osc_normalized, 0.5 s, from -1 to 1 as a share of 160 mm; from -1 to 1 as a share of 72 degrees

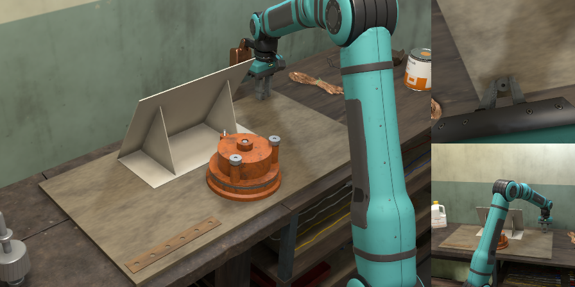R 768 -332 29, 0 0 -100, 0 100 0, 27. Camera -311 791 841, 64 -55 -54, -65 -76 0

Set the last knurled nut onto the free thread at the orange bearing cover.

[-0.269, -0.084, 0.354, 0.001, 0.001, 0.162, 1.00]
